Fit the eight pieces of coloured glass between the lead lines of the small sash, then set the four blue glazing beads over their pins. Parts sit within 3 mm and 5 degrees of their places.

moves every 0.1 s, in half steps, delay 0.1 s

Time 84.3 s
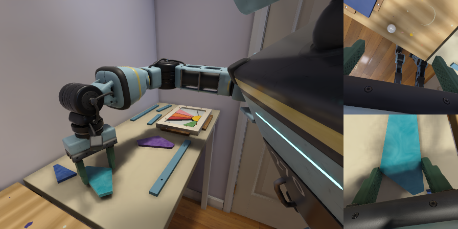C522 R448575335500600500434500425065e495517397 L445519252500600500510500599110e490487193

R524472530500526500500
R539488553500540500500e536488553
R551496571498554499500e549492566
R557500581498564499500e561494574
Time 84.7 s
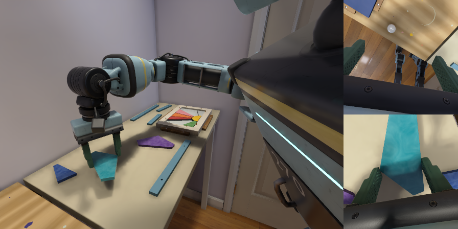C522 R454570344500600500418500442065e503514408 L445519252500600500510500599110e490487193

R561500587501568498500
R562500588501570498500
R565500588500570497500
R564498589498570499500
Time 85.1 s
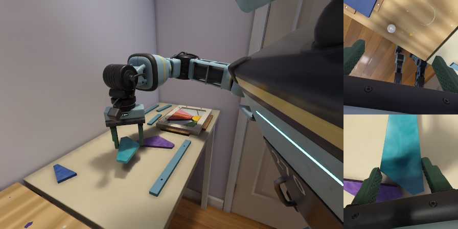C522 R468570362500600500400500490065e520515423 L445520252500600500510500599110e490487193

R562498588500570500500
R564500586501570498500
R564500586501570498500
R562498588501570498500
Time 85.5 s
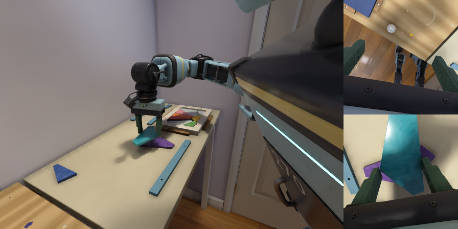C522 R482570381500600500409500542065e542518435 L445519252500600500510500599110e490487193

R562498588501570498500
R562500588500570500500
R562500588500570500500
R561498587501568498500
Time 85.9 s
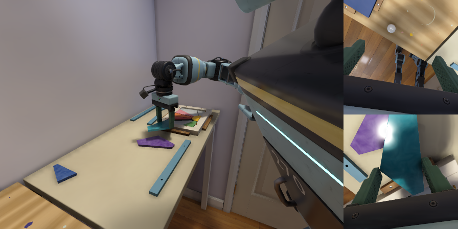C522 R496570400500600500443500582065e565522439 L445519252500600500510500599110e490487193

R559500583501566498500e593522494
R551502571500556500500e576526493 Le502498501
R541502557500544500500
R525510536501528498500
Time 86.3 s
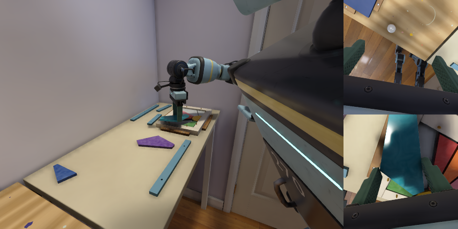C522 R508570417500600499486501599065e583526438 L445519252500600500510500599110e490487193

R513524519501514498500
R503522505
R502516501500502500500
R500508500
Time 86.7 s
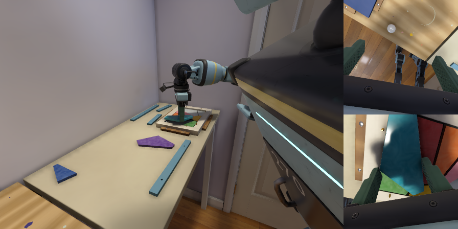C522 R510574420501600500495500600065e585527437 L445519252500600500510500599110e490487193

hold
hold
R501502498500498500500
R503506497
